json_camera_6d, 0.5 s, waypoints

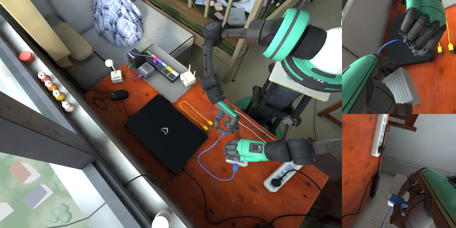R 221 83 710, -21 97 9, 96 22 -19, 5, tips 18 33 107, 18 60 108, 6 45 63, -10 43 55, -22 42 51. L 272 146 675, 4 42 91, 96 24 -16, 69, tips 15 -10 124, 21 -93 125, 4 -94 125, -13 -94 121, -28 -89 109. Base. Camera 878, -3 -41 -91
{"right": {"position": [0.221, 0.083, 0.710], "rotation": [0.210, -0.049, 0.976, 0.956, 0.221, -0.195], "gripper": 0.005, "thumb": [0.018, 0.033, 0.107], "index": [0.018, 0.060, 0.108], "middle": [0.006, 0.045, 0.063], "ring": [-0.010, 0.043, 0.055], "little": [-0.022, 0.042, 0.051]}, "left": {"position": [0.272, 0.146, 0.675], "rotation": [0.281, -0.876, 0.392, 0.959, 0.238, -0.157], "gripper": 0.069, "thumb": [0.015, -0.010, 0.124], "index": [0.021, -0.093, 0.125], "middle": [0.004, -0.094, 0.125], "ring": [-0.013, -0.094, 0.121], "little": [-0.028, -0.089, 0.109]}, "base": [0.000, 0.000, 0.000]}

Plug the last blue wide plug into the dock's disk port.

{"right": {"position": [0.211, 0.080, 0.705], "rotation": [0.158, 0.005, 0.988, 0.966, 0.207, -0.155], "gripper": 0.000, "thumb": [0.018, 0.040, 0.104], "index": [0.020, 0.051, 0.104], "middle": [0.006, 0.045, 0.063], "ring": [-0.010, 0.043, 0.055], "little": [-0.021, 0.042, 0.051]}, "left": {"position": [0.266, 0.141, 0.674], "rotation": [0.246, -0.881, 0.404, 0.969, 0.208, -0.135], "gripper": 0.054, "thumb": [0.022, -0.069, 0.100], "index": [0.020, -0.057, 0.121], "middle": [0.004, -0.074, 0.123], "ring": [-0.012, -0.085, 0.122], "little": [-0.028, -0.089, 0.109]}, "base": [0.000, 0.000, 0.000]}
